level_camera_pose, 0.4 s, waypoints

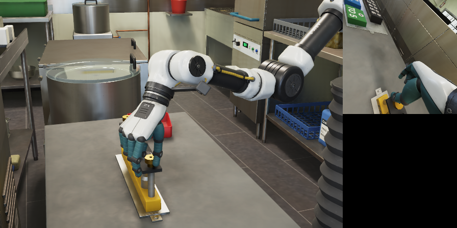R -52 402 783, 0 100 1, -56 0 -83, 28, tips 17 15 125, 15 74 125, 6 43 74, -10 40 66, -21 39 59. Base. Camera 538, 0 34 94, 100 0 0
R487600446500600501444500417028t500500500i500500500m500500500r500500500l500500500 B500500500

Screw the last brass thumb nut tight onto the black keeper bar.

R482600451500600501459501409024t498505500i500499500
